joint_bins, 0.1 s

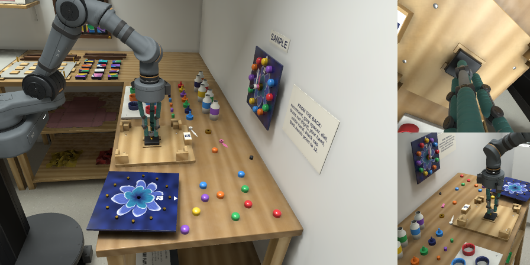R joints -24 36 24 102 -17 63 -18, 556 -7 53, 1 0 -100, -19 -98 0, 25. Torso joints 643. Camera 551 -884 591, 18 83 -52, 98 -17 6

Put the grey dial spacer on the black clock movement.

127 129 130 130 130 123 129 33 128
